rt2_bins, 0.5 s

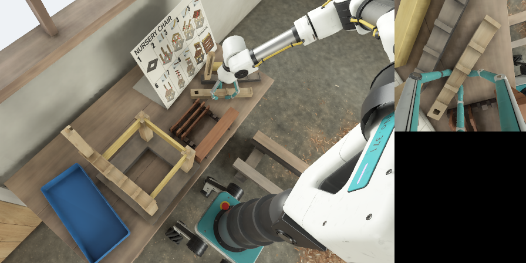R 398 -391 -15, 0 0 -100, -68 73 0, 41, tips 0 -31 199, 21 13 198, -21 13 199. Base. Camera 176 205 966, 18 -36 -92, -79 -60 8

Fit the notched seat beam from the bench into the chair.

0 132 160 187 128 128 105 218 128 132 127 126 125 127 131 124 127 128 128 128
